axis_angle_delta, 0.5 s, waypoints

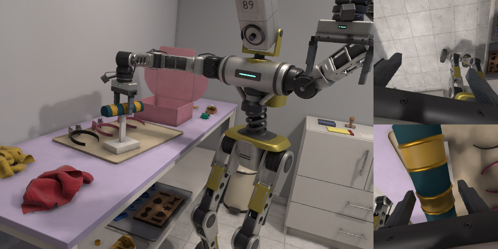R 426 -378 177, 0 0 -100, 6 -100 0, 72. L 392 396 442, 0 0 -100, 0 -100 0, 110. Base. Camera 1151 605 498, -72 -63 -29, -67 74 9

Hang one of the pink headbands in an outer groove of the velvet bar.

right position: 0.0 -0.2 4.4; rotation: 0.88 0.08 -0.46 1.1
left position: 0.0 0.0 0.0
base: 0.0 0.0 0.0
